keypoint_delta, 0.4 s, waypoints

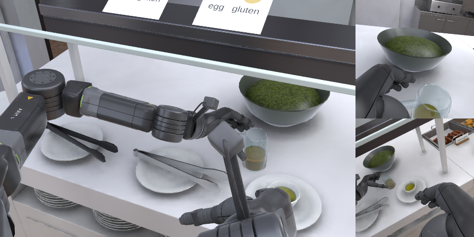R 47 419 377, -44 63 63, 88 18 43, 96, tips 15 -12 123, 21 106 124, 4 106 125, -13 107 122, -28 104 102. L 136 642 797, 72 68 -12, -27 11 -96, 95, tips 15 8 124, 22 -102 125, 3 -102 125, -13 -103 122, -28 -101 104. Camera 721, -3 58 81, 100 5 0

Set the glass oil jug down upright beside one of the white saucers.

R499500500501500500501499500 L422463521498500495500499503t500500500i500500500m500500500r500500500l500499500
